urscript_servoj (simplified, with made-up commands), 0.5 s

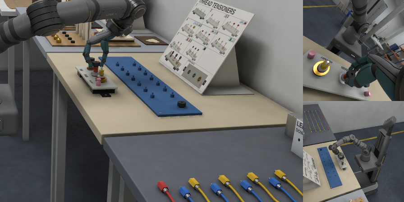R joints 46 60 83 76 -30 115 -126, 426 2 69, 0 1 -100, -94 34 1, 20, tips 13 22 105, 21 55 105, 6 56 106. Torso joints 437. Base. Camera 35 -1536 470, 34 89 -31, 94 -33 8
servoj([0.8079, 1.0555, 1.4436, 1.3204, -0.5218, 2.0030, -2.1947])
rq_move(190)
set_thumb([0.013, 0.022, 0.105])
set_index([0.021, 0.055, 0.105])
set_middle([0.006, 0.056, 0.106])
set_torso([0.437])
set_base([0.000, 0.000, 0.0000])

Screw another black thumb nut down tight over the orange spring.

servoj([0.9247, 0.9843, 1.4011, 1.4011, -0.3763, 1.8057, -1.9803])
rq_move(248)
set_thumb([0.016, 0.048, 0.095])
set_index([0.018, 0.043, 0.102])
set_middle([0.004, 0.043, 0.101])
